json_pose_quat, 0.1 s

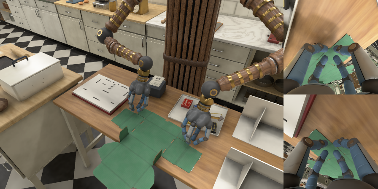R 584 -133 41, 36 -10 -93, 23 97 -1, 30, tips 0 -25 179, 24 0 179, 0 25 179, -25 0 179. L 686 234 40, 36 -10 -93, 30 95 1, 30, tips 0 25 179, 25 0 179, 0 -25 179, -24 0 179. Base. Camera 1333 276 863, -69 -33 -65, -41 91 -3
{"right": {"position": [0.584, -0.133, 0.041], "rotation": [0.188, 0.114, 0.975, -0.030], "gripper": 0.030, "thumb": [0.000, -0.025, 0.179], "index": [0.024, 0.000, 0.179], "middle": [0.000, 0.025, 0.179], "ring": [-0.025, 0.000, 0.179]}, "left": {"position": [0.686, 0.234, 0.040], "rotation": [0.191, 0.149, 0.970, -0.023], "gripper": 0.030, "thumb": [0.000, 0.025, 0.179], "index": [0.025, 0.000, 0.179], "middle": [0.000, -0.025, 0.179], "ring": [-0.024, 0.000, 0.179]}, "base": [0.000, 0.000, 0.000]}

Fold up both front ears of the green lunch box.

{"right": {"position": [0.583, -0.132, 0.031], "rotation": [0.188, 0.110, 0.976, -0.029], "gripper": 0.031, "thumb": [0.000, -0.026, 0.179], "middle": [0.000, 0.025, 0.178], "ring": [-0.025, 0.000, 0.178]}, "left": {"position": [0.684, 0.236, 0.031], "thumb": [0.000, 0.026, 0.179], "index": [0.024, 0.000, 0.179], "ring": [-0.025, 0.000, 0.179]}}
